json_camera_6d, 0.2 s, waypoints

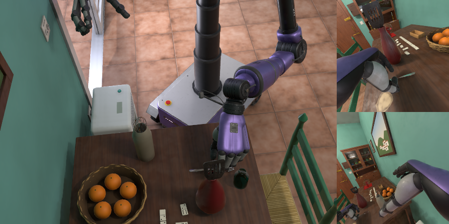R -259 -390 1566, 52 85 -6, -70 39 -60, 168, tips 26 -19 216, 37 182 218, 7 183 219, -22 184 213, -49 181 180. L 196 219 1597, -22 70 68, -8 -70 71, 11, tips 29 -55 196, 30 -109 198, 11 -76 130, -17 -70 115, -37 -68 104. Camera 1460, -7 -61 -79
{"right": {"position": [-0.259, -0.390, 1.566], "rotation": [0.485, -0.356, -0.799, -0.700, 0.388, -0.599], "gripper": 0.168, "thumb": [0.026, -0.019, 0.216], "index": [0.037, 0.182, 0.218], "middle": [0.007, 0.183, 0.219], "ring": [-0.022, 0.184, 0.213], "little": [-0.049, 0.181, 0.180]}, "left": {"position": [0.196, 0.219, 1.597], "rotation": [-0.973, -0.100, -0.208, -0.078, -0.705, 0.705], "gripper": 0.011, "thumb": [0.029, -0.055, 0.196], "index": [0.030, -0.109, 0.198], "middle": [0.011, -0.076, 0.130], "ring": [-0.017, -0.070, 0.115], "little": [-0.037, -0.068, 0.104]}}

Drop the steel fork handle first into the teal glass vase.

{"right": {"position": [-0.259, -0.390, 1.566], "rotation": [0.485, -0.358, -0.798, -0.700, 0.388, -0.600], "gripper": 0.168, "thumb": [0.026, -0.018, 0.216], "index": [0.037, 0.182, 0.218], "middle": [0.007, 0.183, 0.219], "ring": [-0.022, 0.184, 0.213], "little": [-0.049, 0.181, 0.180]}, "left": {"position": [0.195, 0.229, 1.607], "rotation": [-0.969, -0.085, -0.230, -0.105, -0.702, 0.704], "gripper": 0.011, "thumb": [0.029, -0.055, 0.196], "index": [0.030, -0.109, 0.198], "middle": [0.011, -0.077, 0.130], "ring": [-0.018, -0.070, 0.115], "little": [-0.037, -0.069, 0.104]}}
